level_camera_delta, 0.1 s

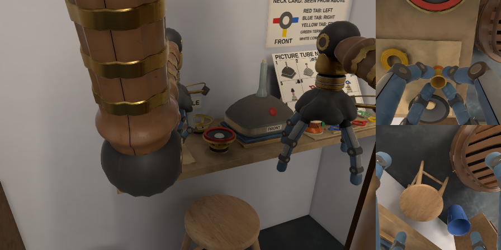R 321 342 579, 0 100 0, -92 0 -40, 195, tips 0 -110 179, 109 0 179, 0 109 179, -109 0 179. L -55 351 705, 0 100 1, 90 0 -43, 25, tips 0 23 178, 22 0 179, 0 -22 178, -22 0 179. Camera 1180, -1 39 92, 100 2 0

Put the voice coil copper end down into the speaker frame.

R500500500500500500500r500500500 L506470512500500500485t500497498i493500497m500504497r506500497
